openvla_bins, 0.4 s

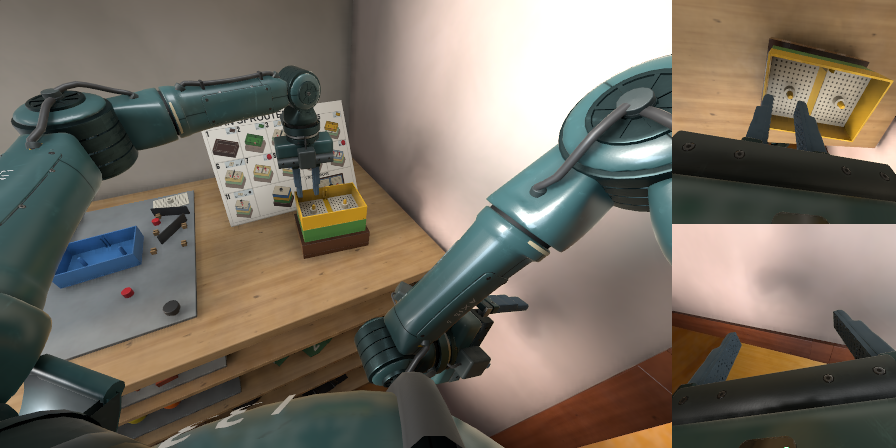R 249 171 400, 91 8 40, 24 -90 -37, 110. L -64 -77 583, 1 74 67, 97 -17 18, 26. Base. Camera 487, 0 -74 -67

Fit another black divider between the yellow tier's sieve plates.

128 128 128 128 128 128 255 59 129 133 141 145 145 46 128 128 128
